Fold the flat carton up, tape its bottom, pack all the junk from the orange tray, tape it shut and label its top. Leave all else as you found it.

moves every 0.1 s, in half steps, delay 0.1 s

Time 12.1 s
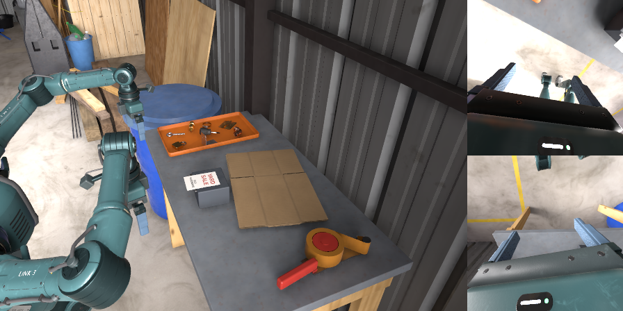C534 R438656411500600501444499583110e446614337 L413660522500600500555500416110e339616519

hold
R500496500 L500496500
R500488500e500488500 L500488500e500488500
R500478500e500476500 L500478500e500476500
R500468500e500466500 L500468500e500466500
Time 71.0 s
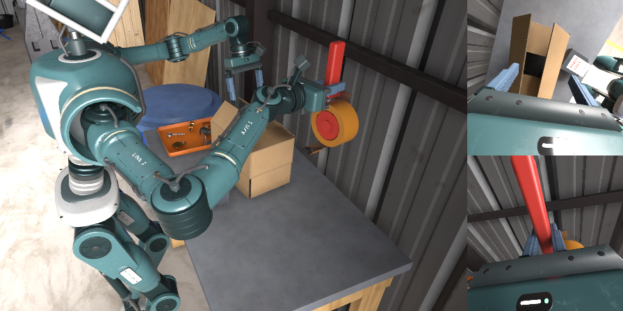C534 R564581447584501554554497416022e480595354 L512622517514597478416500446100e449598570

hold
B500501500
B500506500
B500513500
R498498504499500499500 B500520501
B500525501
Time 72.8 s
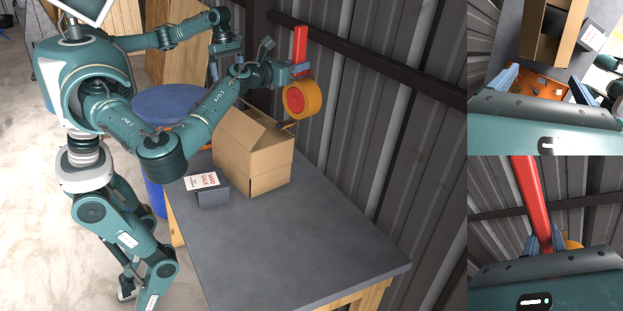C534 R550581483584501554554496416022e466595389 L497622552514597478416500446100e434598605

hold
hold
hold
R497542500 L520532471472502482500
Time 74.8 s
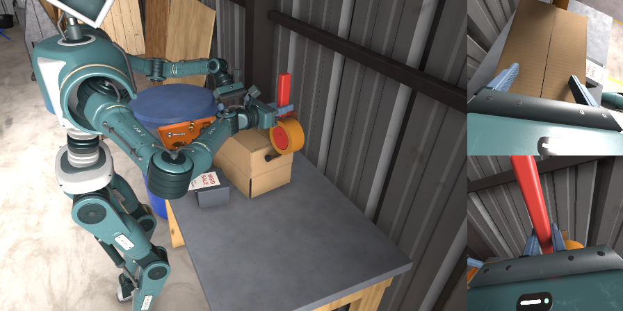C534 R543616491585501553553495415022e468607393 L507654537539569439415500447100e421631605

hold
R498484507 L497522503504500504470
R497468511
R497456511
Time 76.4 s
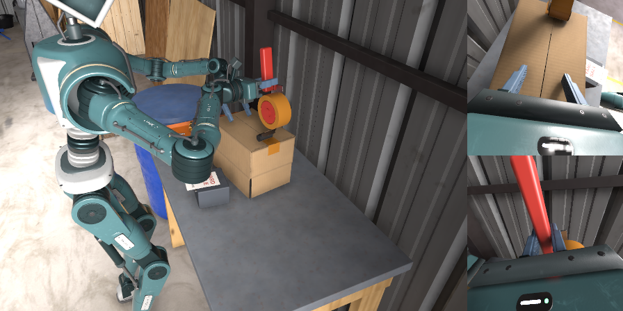C534 R532603508585500553552483416022e479606404 L507654538538569438415500447070e421631605

hold
R491508522494502500500
R477508546489502497500 L500520503504500502500
R468510559487500495500 L501510507503500500500
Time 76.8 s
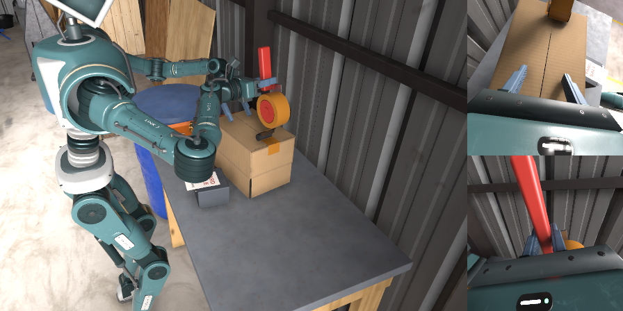C534 R531603511585500553552480417022e480607405 L507654537538569439415500447070e421631605

R466510558490500495500 L504500516499500499500
R465510559490498495500 L516486526489502494500
R463512561489498497500 L529474541481502488500
R465512559489500497500 L546480556474504483500
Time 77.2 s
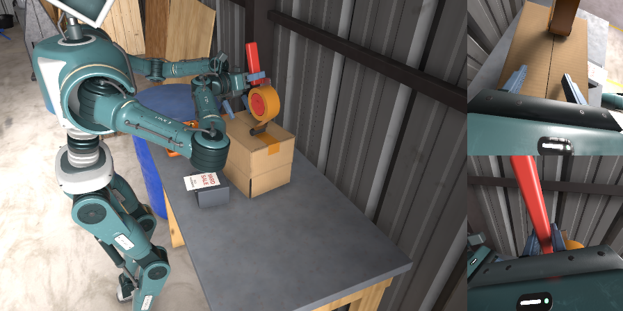C534 R523603523585500553551470419022e487610418 L509652541540564434415499448070e420632606

R463514561489500497500 L557490565468506480500
R466514561489500497500e519504574 L557500562470506482500
R466514561489500497500e516502577 L551504556471504483500
R465516559490500495500e511504577 L536514540479502486500
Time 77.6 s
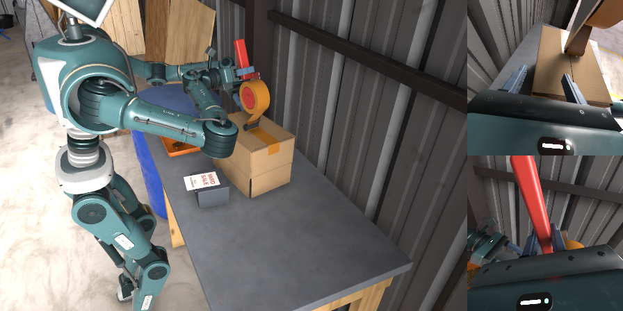C534 R515604536585500553548460422022e492611434 L521650555544542421413499451070e421634602

R465516559490500495500 L520524522486500491500
R465518556489500497500 L507526510492500494500
R465518556489500497500 L503524506
R466520558489498497500 L500520503500500500500
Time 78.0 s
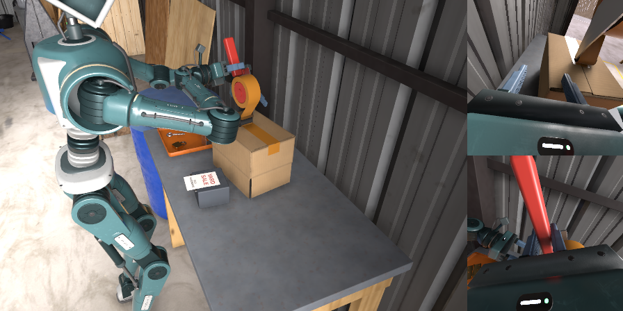C534 R507606548585500552545450426022e493611450 L525653559546530417413500451070e425636597

R469520558490498495500
R469520558489500494500
R468520559489500497500
R466520558489500497500
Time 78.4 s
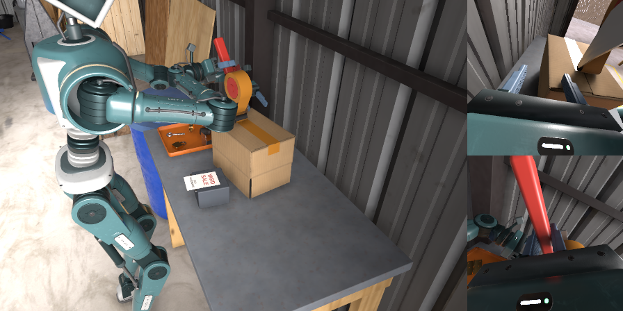C534 R500608560585500553542440432022e492611465 L525653559546529416413499451070e425636596

R468520557490500495500 L499520501
R469518558492500497500
R468518559492500497500
R468516557492500497500
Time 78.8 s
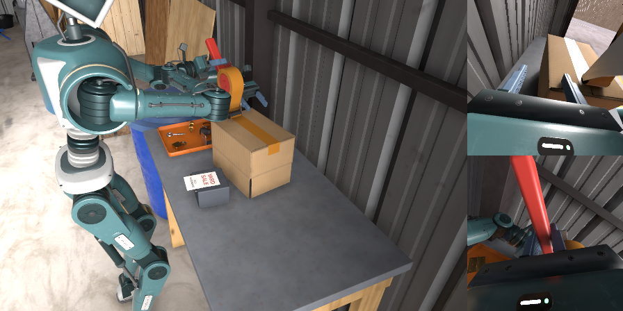C534 R492611572585500552538431438022e488610479 L525653559546528416413499451070e425636596

R469516552493500498500
R475518544494500500500
R480522537496498498500
R489520521496498496500
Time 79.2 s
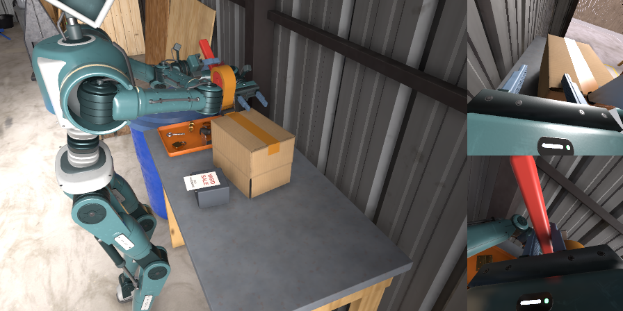C534 R486615582585501552537428442022e481611491 L525653559546528416413499451070e425636596

R498522504
R510518488
R516512479
R512506484496500498500
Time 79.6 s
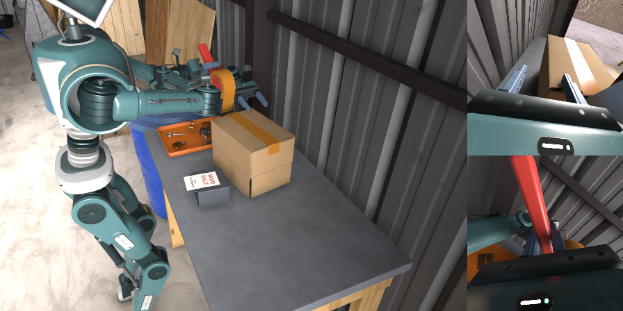C534 R486619583585500553536427442022e480613492 L525653559546528416413499451070e425636596

hold
R506500497
hold
R506502497
R506512497
R506522497494502497500
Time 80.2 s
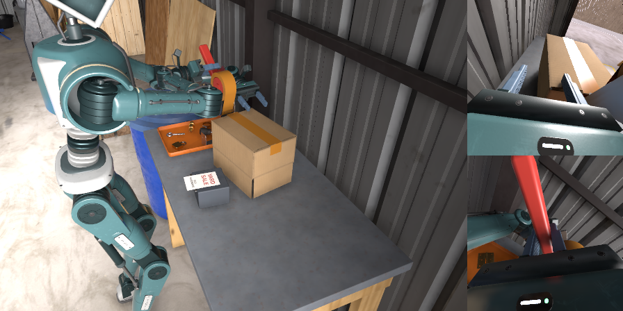C534 R486620581585501553537427442022e481613490 L525653559546528416413499451070e425636596

R510518488501502501500
R516504479510502505500
R523484468518502511500
R526470463525502515500
